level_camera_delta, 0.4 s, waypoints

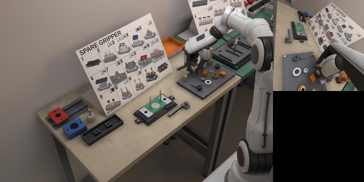R 235 893 1127, 0 100 0, -100 0 6, 0, tips 21 52 176, 23 81 178, 9 62 93, -14 58 83, -30 58 75. Base. Camera 942, -3 67 74, 100 4 0

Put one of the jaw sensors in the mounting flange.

R500474500t501510497i501491497m500501496r499502497l500501498 B500500500
